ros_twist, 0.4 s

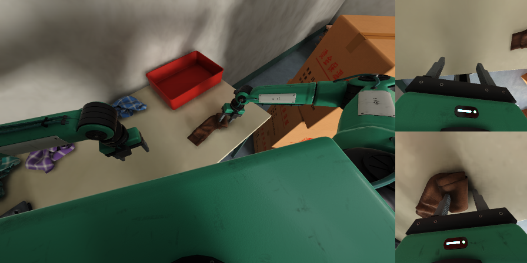R 521 -290 22, 4 27 -96, -16 -95 -27, 56. L 349 167 209, -1 0 -100, 15 -99 0, 79. Base. Head -14 60. Camera 118 -17 684, 48 -12 -87, -25 -97 0

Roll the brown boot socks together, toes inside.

right_twist: {linear: {x: 0.002, y: 0.009, z: 0.000}, angular: {x: -0.01, y: 0.00, z: 0.00}}
right_gripper: {position: 0.033}
left_twist: {linear: {x: 0.000, y: 0.000, z: 0.000}, angular: {x: 0.00, y: 0.00, z: 0.00}}
left_gripper: {position: 0.079}
cmd_vel: {linear: {x: 0.000, y: 0.000}, angular: {z: 0.000}}
head: {pan: 0.00, tilt: 0.00}
